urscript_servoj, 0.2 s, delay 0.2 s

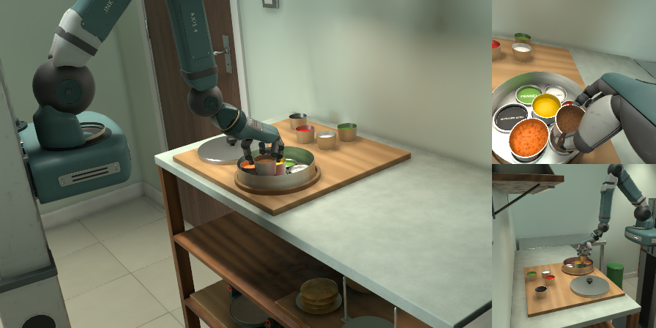R joints 0 33 143 -38 35, 482 29 90, 17 34 -92, 89 -46 0, 30, tips 15 16 124, 15 77 125, 6 44 63. Torso joints 730. Camera -67 -1126 606, 37 85 -38, 90 -43 -10
servoj([0.0061, 0.5726, 2.4929, -0.6610, 0.6030])
rq_move(176)
set_thumb([0.015, 0.016, 0.124])
set_index([0.015, 0.077, 0.125])
set_middle([0.006, 0.044, 0.063])
set_torso([0.730])

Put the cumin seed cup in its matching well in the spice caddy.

servoj([0.0048, 0.6916, 2.4598, -0.7476, 0.6040])
rq_move(215)
set_thumb([0.016, 0.027, 0.123])
set_index([0.016, 0.067, 0.124])
